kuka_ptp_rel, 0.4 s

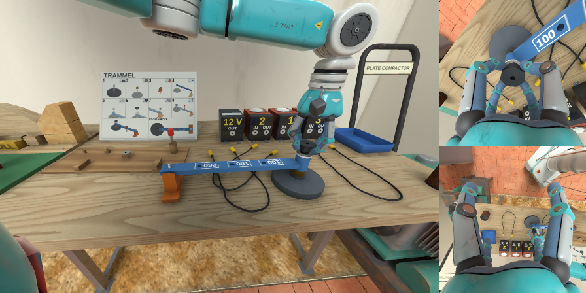R joints 96 66 -53 96 111 -116 -31, 422 -268 415, 0 0 -100, 0 100 0, 126, tips 0 -73 123, 72 0 123, 0 72 123, -72 0 123. L joints 85 25 -81 68 -89 81 -165, 528 68 116, 0 0 -100, -72 69 0, 37, tips 0 25 123, 25 0 123, 0 -25 123, -25 0 123. Torso joints 506. Base. Head 36 28. Camera 150 54 278, 71 52 -47, 59 -81 0

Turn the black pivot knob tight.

L: PTP_REL {A1 0.06, A2 -0.35, A3 -0.11, A4 -0.55, A5 0.32, A6 0.22, A7 20.72}
L: GRIP(48.7)
L: SET_thumb({thumb_x 0.0, thumb_y 8.8, thumb_z 0.6})
L: SET_index({index_x 8.7, index_y 0.0, index_z 0.7})
L: SET_middle({middle_x 0.0, middle_y -9.1, middle_z 0.5})
L: SET_ring({ring_x -9.1, ring_y 0.0, ring_z 0.5})
